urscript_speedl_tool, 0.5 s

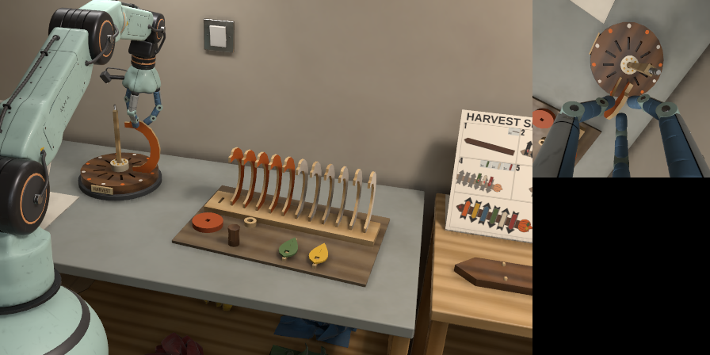R -310 641 1568, -13 99 3, 23 0 97, 22, tips 0 -19 146, 16 9 146, -16 10 146. Base. Camera 831, 1 45 89, 100 -3 0

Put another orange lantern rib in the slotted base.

speedl(in_tool([-0.044, -0.012, -0.083, -0.01, -0.02, 0.32]), a=5)
rq_move(216)
set_thumb([0.000, 0.000, 0.000])
set_index([0.000, 0.000, 0.000])
set_middle([0.000, 0.000, 0.000])
set_base([0.000, 0.000, 0.000])
